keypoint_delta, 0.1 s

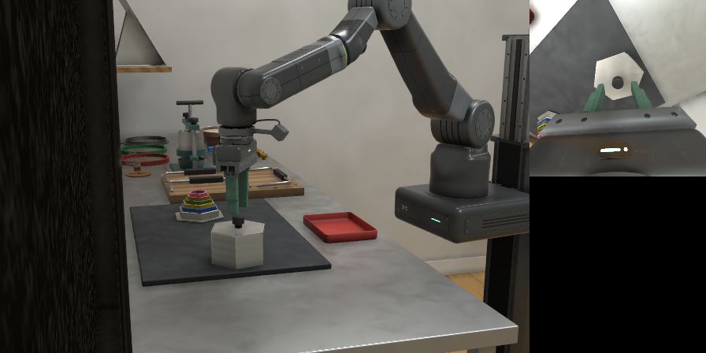R -53 306 1179, 0 100 0, -28 0 -96, 48. Camera 429, 0 21 98, 100 0 0

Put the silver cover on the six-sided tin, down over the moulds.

R500515500
